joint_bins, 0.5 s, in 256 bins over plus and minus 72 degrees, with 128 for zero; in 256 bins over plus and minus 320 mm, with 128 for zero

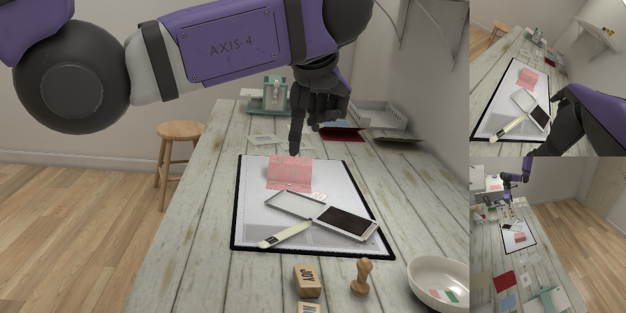R joints 47 14 100 -83 -64 42, 431 -208 224, 0 0 -100, 100 0 0, 65, tips 15 -10 122, 16 103 119, 6 36 87, -9 32 78, -18 32 71. Torso joints 496. Base. Camera -155 -371 434, 83 41 -39, 46 -89 4

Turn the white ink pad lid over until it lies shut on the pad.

128 127 127 132 128 123 178 128 128 128 128 128 128 128 128 128 128 128 128 128 128 128 110 128 128 128
